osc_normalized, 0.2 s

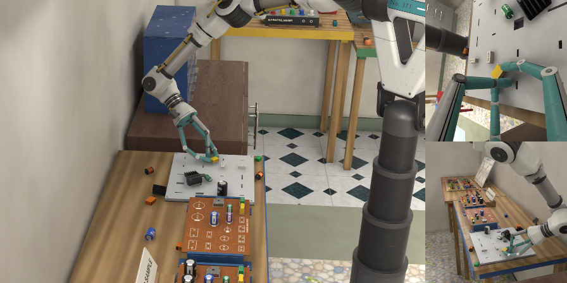R 208 -531 19, -7 80 -60, 6 -60 -80, 28, tips 0 24 184, 16 6 198, -18 7 198. Base. Camera 1498 844 1033, -61 -65 -45, -74 67 2

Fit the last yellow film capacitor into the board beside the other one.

[0.017, 0.031, 0.137, 0.000, -0.011, 0.013, 0.86, 0.000, 0.000, 0.000, 0.000, 0.000, 0.000, 0.000, 0.000, 0.000, 0.000, 0.000, 0.000]
